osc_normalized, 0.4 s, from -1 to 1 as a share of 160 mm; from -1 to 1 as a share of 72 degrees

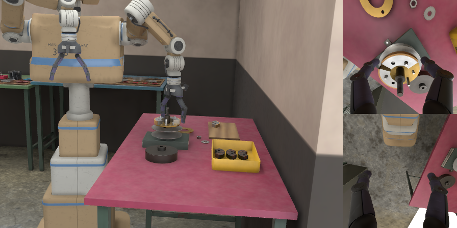R 284 7 280, 0 0 -100, 0 100 0, 126, tips 0 -74 146, 0 74 147. L 281 435 113, -1 1 -100, 72 69 0, 96, tips 0 56 146, 0 -56 147. Base. Camera 1871 270 513, -97 10 -23, 9 100 3

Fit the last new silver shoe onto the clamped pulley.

[0.001, 0.002, 0.000, 0.000, 0.000, 0.000, -1.00, 0.000, 0.000, 0.000, 0.000, 0.000, 0.000, -0.008, 0.005, 0.179, 0.000, 0.000, -0.003, -0.52, 0.000, 0.000, 0.000, 0.000, 0.000, 0.000, 0.000, 0.000, 0.000]
